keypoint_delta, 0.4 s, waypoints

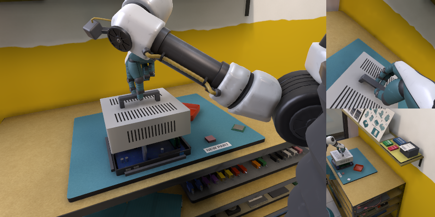R -77 183 497, 0 100 0, -35 0 94, 11, tips 15 34 124, 24 59 125, 6 59 125, -10 42 57, -22 41 51. Base. Camera 356, -3 42 91, 100 7 0

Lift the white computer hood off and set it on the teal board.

R482470542496500511503500491t502519492i498489496m500491495r499501499l500500500 B500500500
